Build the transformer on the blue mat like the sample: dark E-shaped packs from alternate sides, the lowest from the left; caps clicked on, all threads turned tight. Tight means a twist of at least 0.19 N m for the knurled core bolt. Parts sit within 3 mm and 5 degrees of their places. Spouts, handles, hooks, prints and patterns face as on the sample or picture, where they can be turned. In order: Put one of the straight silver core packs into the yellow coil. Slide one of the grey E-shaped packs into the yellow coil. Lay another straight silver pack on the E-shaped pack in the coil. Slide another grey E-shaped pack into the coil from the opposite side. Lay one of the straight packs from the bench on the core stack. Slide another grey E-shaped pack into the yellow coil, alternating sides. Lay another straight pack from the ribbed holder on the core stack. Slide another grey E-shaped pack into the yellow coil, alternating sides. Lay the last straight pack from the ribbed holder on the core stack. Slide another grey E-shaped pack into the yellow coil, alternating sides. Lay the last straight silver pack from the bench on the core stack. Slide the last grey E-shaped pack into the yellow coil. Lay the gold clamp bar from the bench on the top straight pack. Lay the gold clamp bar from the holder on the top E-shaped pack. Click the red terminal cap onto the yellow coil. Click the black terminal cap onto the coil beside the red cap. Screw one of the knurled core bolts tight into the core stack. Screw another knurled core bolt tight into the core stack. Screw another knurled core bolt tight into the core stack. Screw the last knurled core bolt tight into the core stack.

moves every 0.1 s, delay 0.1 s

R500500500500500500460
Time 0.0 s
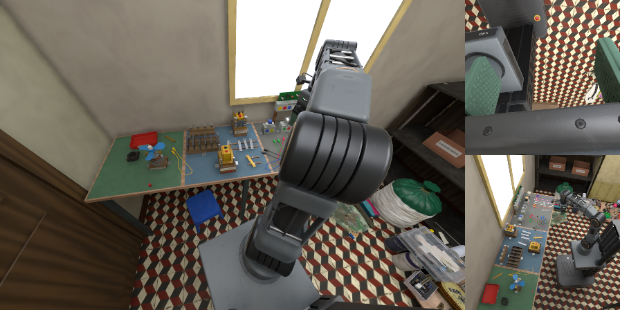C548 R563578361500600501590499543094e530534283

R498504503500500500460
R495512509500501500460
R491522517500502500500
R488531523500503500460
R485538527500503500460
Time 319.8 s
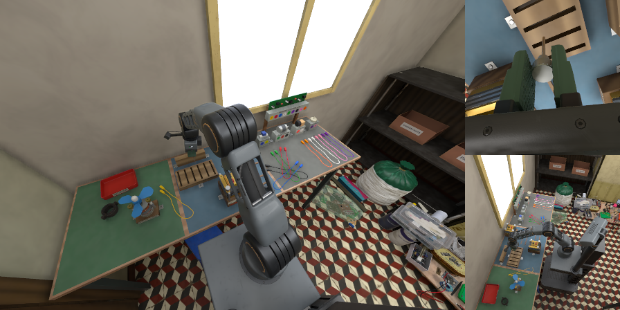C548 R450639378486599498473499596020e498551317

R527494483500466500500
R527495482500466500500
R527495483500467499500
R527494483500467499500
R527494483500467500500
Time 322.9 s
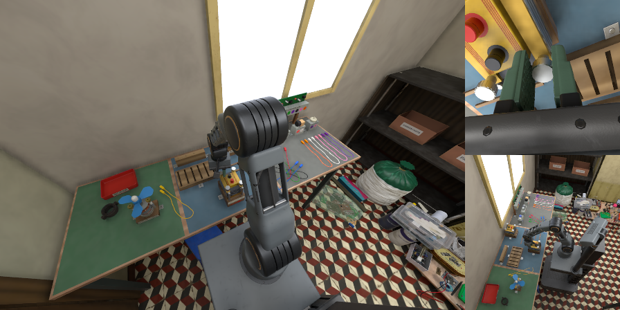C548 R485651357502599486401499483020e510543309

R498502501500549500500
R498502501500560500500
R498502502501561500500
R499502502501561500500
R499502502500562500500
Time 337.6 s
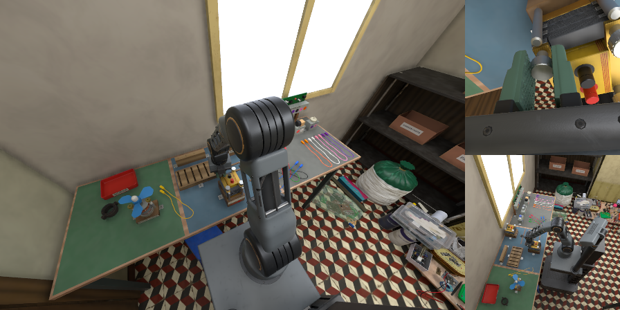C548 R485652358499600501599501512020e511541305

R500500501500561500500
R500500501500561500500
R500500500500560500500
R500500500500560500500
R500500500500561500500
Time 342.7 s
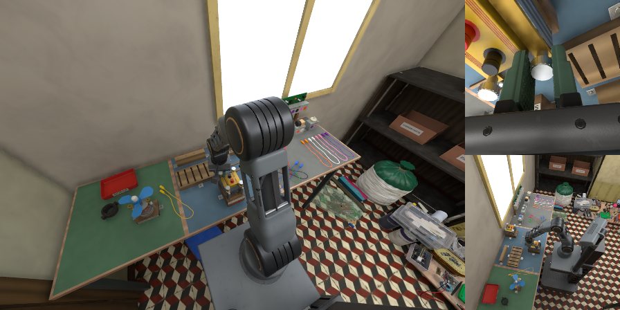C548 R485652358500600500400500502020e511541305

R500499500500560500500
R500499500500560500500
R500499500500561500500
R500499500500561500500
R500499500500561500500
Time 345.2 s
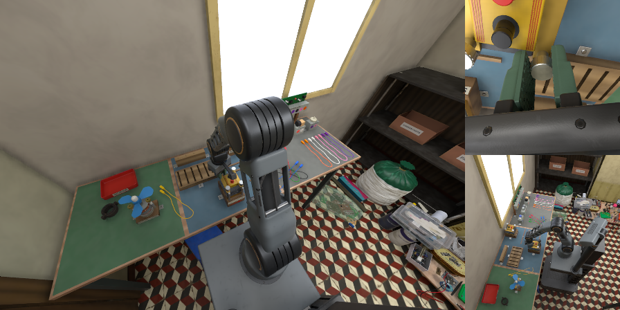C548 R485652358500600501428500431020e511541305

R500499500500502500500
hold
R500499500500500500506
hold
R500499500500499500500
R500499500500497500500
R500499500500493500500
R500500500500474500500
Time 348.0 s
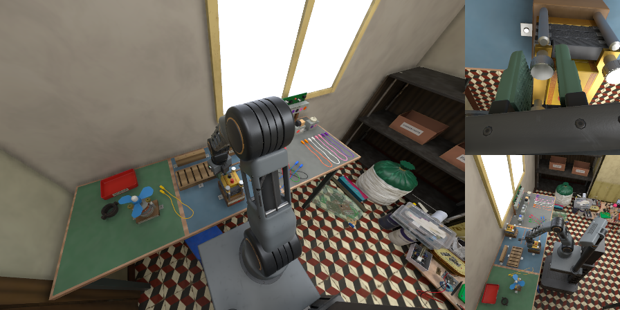C548 R485652358499600500576500564026e512541305

hold
hold
hold
R500500500500504499500
R500500500500524499500
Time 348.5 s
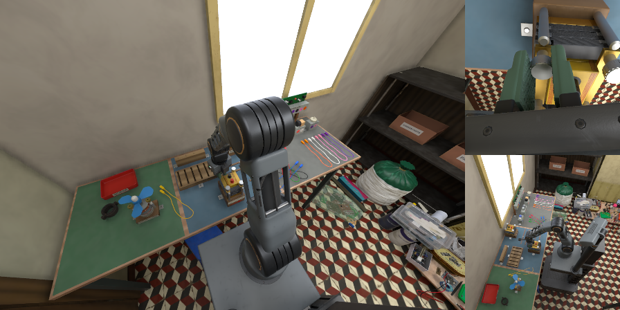C548 R485652358499600500577500564019e512541305

R500500500500547500500
R500500500500558500500
R500500500500560500500
R500500500500561500500
R500500500500561500500
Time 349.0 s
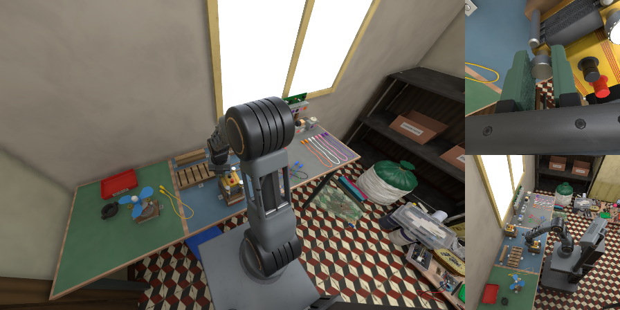C548 R485652358499600501598501480019e511541305

R500500500500562500500
R500500500500562500500
R500500500500562500500
R500500500500563500500
R500500500500563500500
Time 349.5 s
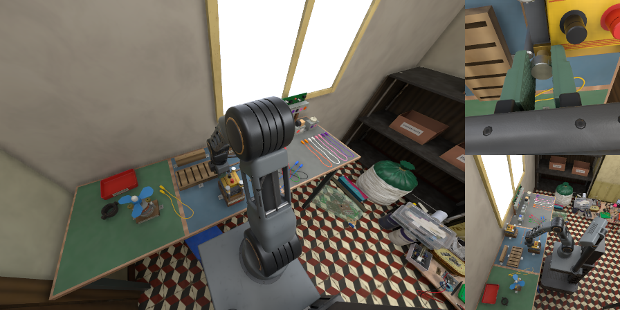C548 R485652358500600501537501407019e511541305

R500500500500563500500
R500500500500563500500
R500500500500559500500
R500500500500538500500
R500500500500516500500
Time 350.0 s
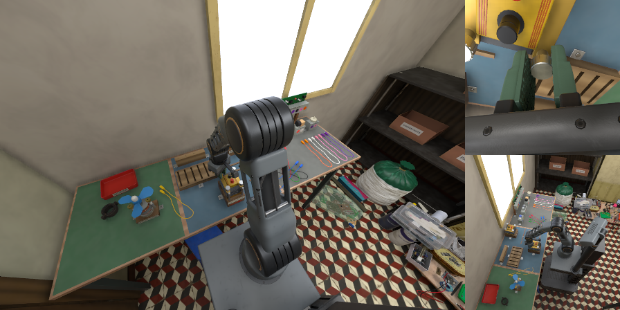C548 R485652358500600500434500424020e511541305

hold
hold
R500500500500501500510
R500500500500501500509
hold
hold
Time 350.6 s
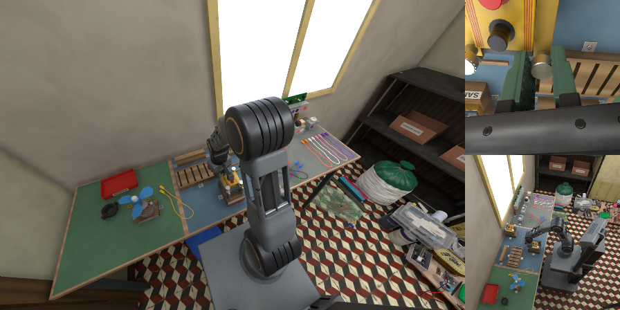C548 R485652358500600500425500434019e511541305

hold
hold
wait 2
R501491500500500500522
R503481502
R515475510
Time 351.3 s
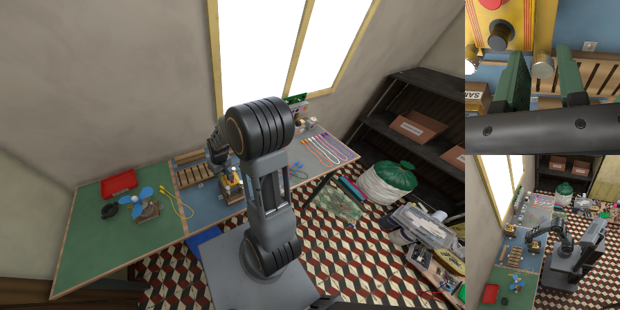C548 R485651357500600500424500435028e512540304

R528475518
R537476524
R540477526
R539479526
R537481525
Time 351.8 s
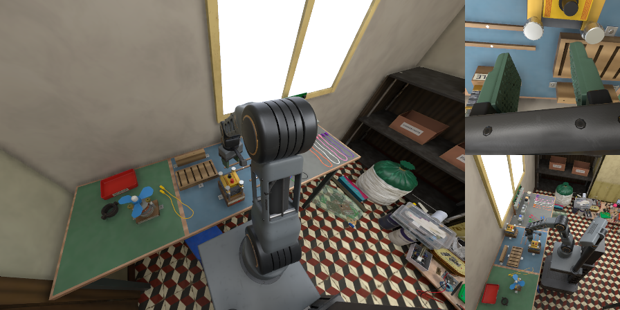C548 R499638367500600500424500435050e519538301

R528485519
R519490512
R509495506
hold
hold
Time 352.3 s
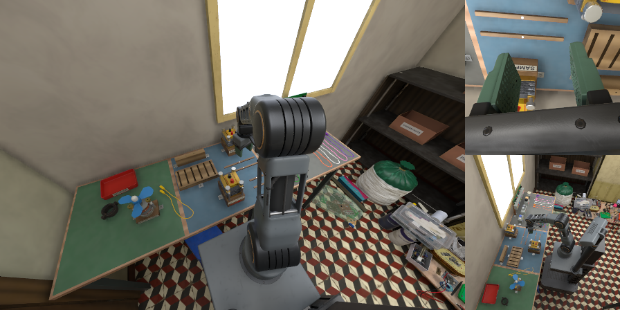C548 R512631376500600500424500435050e522538303

hold
hold
hold
hold
hold
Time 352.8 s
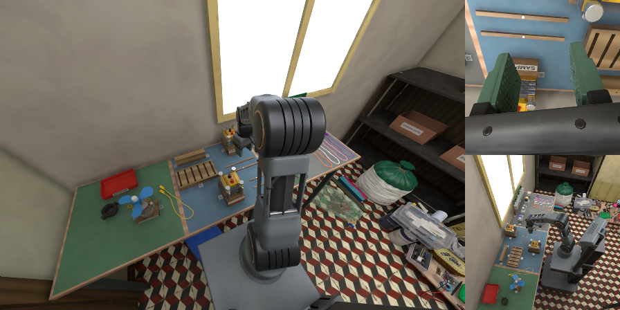C548 R512631376500600500424500435050e522538303

hold
hold
hold
hold
hold
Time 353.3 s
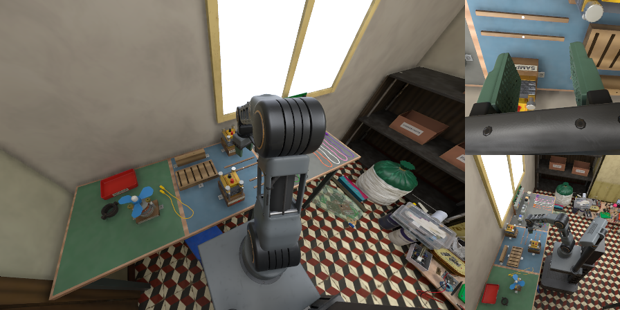C548 R512631376500600500424500435050e522538303

done
